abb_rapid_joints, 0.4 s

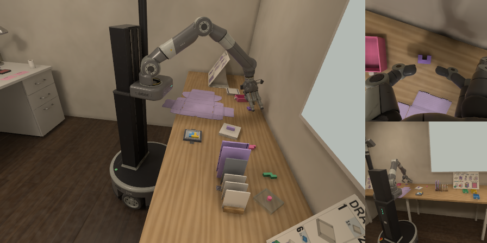R joints -26 46 -5 83 -4 43 72, 714 274 61, 23 11 -97, 42 -91 0, 43, tips 0 -34 158, 30 124 157, 0 32 161, -30 124 157. Torso joints 696. Base. Camera 596 -1126 655, -22 83 -52, 95 30 6
MoveAbsJ [-25.7,46.0,-4.8,82.6,-4.3,42.7,71.9], vmax, fine, tool0;
g_MoveTo 42.8;
Set_thumb [0.0,-34.2,158.1];
Set_index [30.3,124.4,157.3];
Set_middle [0.0,31.9,160.6];
Set_ring [-30.3,124.4,157.2];
Set_torso [696.2];
Set_base [0.0,0.0,0.0];

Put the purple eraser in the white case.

MoveAbsJ [-26.6,50.1,-5.7,80.4,-3.2,40.6,74.8], vmax, fine, tool0;
g_MoveTo 43.1;
Set_thumb [0.0,-34.5,158.2];
Set_index [30.3,124.4,157.5];
Set_middle [0.0,32.0,160.5];
Set_ring [-30.3,123.8,157.4];
